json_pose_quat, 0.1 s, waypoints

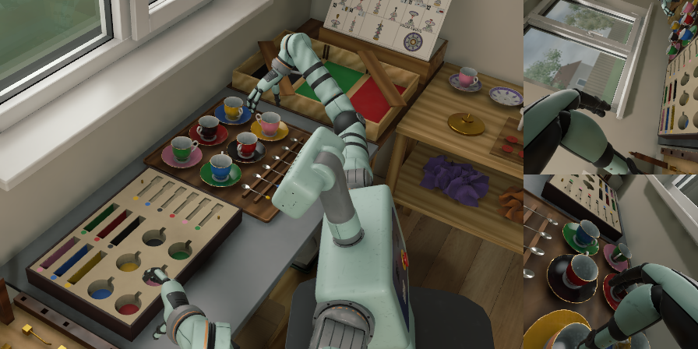R 397 -646 130, 0 1 -100, 81 59 0, 78, tips 13 -6 105, 20 85 105, 6 84 105. L 470 309 330, 58 -26 -77, -30 81 -50, 81, tips 13 10 103, 18 -89 104, 3 -90 105. Camera 241 1026 1259, 7 -77 -64, -99 -15 7
{"right": {"position": [0.397, -0.646, 0.130], "rotation": [0.004, -0.451, -0.892, -0.003], "gripper": 0.078, "thumb": [0.013, -0.006, 0.105], "index": [0.020, 0.085, 0.105], "middle": [0.006, 0.084, 0.105]}, "left": {"position": [0.470, 0.309, 0.330], "rotation": [0.268, -0.228, 0.913, -0.208], "gripper": 0.081, "thumb": [0.013, 0.010, 0.103], "index": [0.018, -0.089, 0.104], "middle": [0.003, -0.090, 0.105]}}

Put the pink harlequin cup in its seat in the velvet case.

{"right": {"position": [0.395, -0.657, 0.124], "rotation": [0.004, -0.395, -0.919, 0.002], "thumb": [0.013, -0.006, 0.104]}, "left": {"position": [0.471, 0.310, 0.329], "rotation": [0.269, -0.229, 0.912, -0.208], "middle": [0.003, -0.089, 0.105]}}
